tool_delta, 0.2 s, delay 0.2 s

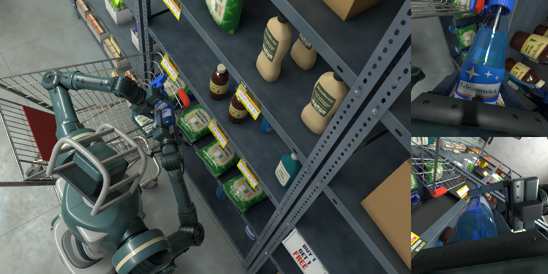R -54 1473 877, -16 17 97, -72 -70 0, 51. L -57 1481 902, 70 71 -2, 69 -68 23, 86. Base. Camera 2522, 6 88 47, 100 -7 0

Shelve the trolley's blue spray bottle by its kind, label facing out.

R499501499499499500526 L500500499500500500484 B500500500
